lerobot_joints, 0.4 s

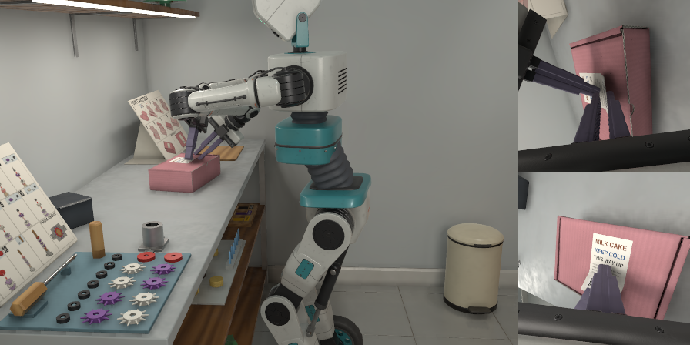R joints 79 35 -86 93 101 -60 52, 489 -14 90, 0 56 -83, 1 -83 -56, 0. L joints 83 9 -102 122 33 -103 23, 442 -7 101, 75 0 -67, -67 0 -75, 12. Torso joints 337. Base. Camera -322 1683 512, 30 -92 -25, -95 -30 -3
{"right_j1.pos": 79.5, "right_j2.pos": 34.8, "right_j3.pos": -85.9, "right_j4.pos": 92.6, "right_j5.pos": 101.5, "right_j6.pos": -60.2, "right_j7.pos": 51.5, "right_grip.pos": 0, "left_j1.pos": 82.5, "left_j2.pos": 9.0, "left_j3.pos": -102.5, "left_j4.pos": 122.0, "left_j5.pos": 32.5, "left_j6.pos": -102.9, "left_j7.pos": 22.7, "left_grip.pos": 10, "t1.pos": 337.1, "forward.pos": 0.0, "left.pos": 0.0, "turn_left.pos": 0.0}

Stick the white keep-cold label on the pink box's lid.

{"right_j1.pos": 79.4, "right_j2.pos": 34.7, "right_j3.pos": -85.9, "right_j4.pos": 92.4, "right_j5.pos": 101.6, "right_j6.pos": -60.4, "right_j7.pos": 51.4, "right_grip.pos": 0, "left_j1.pos": 82.6, "left_j2.pos": 9.2, "left_j3.pos": -102.5, "left_j4.pos": 122.0, "left_j5.pos": 32.6, "left_j6.pos": -102.7, "left_j7.pos": 22.5, "left_grip.pos": 14, "t1.pos": 337.0, "forward.pos": 0.0, "left.pos": 0.0, "turn_left.pos": 0.0}
